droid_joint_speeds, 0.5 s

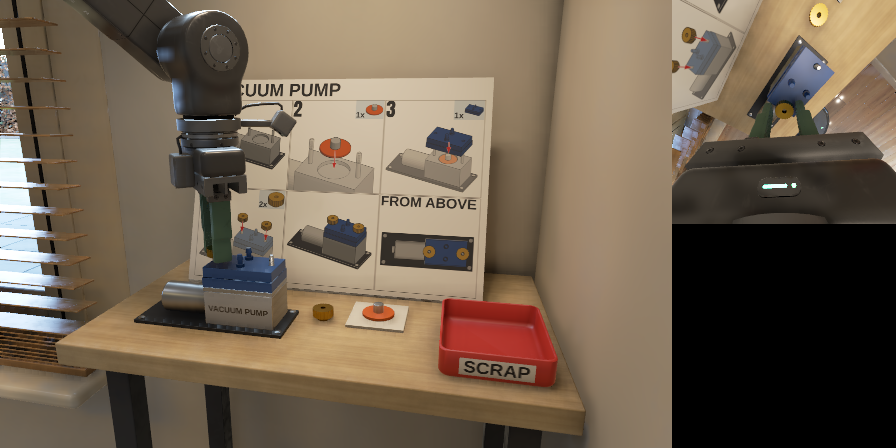R joints -2 37 91 0 52 15, 534 -45 94, 0 0 -100, -21 -98 0, 32. Torso joints 428. Camera 276 -573 273, 62 74 -26, 76 -64 0

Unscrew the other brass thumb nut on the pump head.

[0.00, 0.00, 0.01, 0.00, -0.01, 2.24, 0.71, 0.000]
